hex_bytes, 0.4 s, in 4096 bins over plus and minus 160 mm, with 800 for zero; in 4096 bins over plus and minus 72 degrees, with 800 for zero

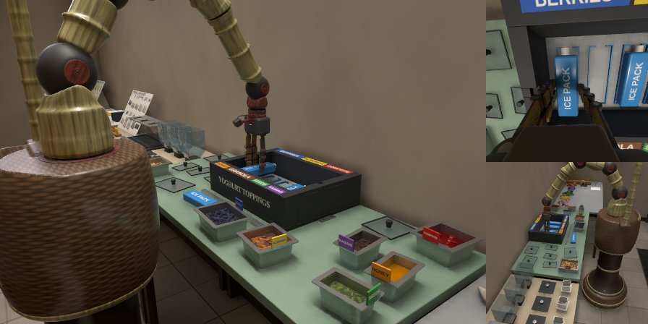R 37 404 1291, -3 100 4, 56 5 -83, 49. Base. Camera 491, -1 29 96, 100 3 0

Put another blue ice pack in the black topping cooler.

7F6815900800800800B9D800800800
